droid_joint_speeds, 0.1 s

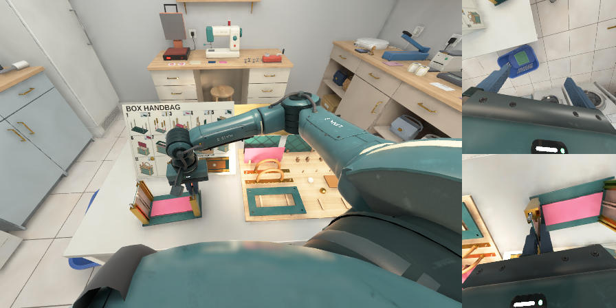R joints 76 28 -95 101 -104 82 -86, 420 -76 102, 0 0 -100, 33 94 0, 7. L joints 131 55 -113 79 -69 105 -119, 475 377 426, 0 0 -100, -61 79 0, 110. Torso joints 473. Base. Head -29 46. Camera 99 -39 582, 61 -34 -72, -49 -87 0

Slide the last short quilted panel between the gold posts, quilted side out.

[0.00, -0.01, 0.00, -0.01, 0.01, 0.01, -0.01, 0.82, 0.00, 0.00, 0.00, 0.00, 0.00, 0.00, 0.00, 0.00, 0.000, 0.000, 0.000, 0.00, 0.00, 0.00]
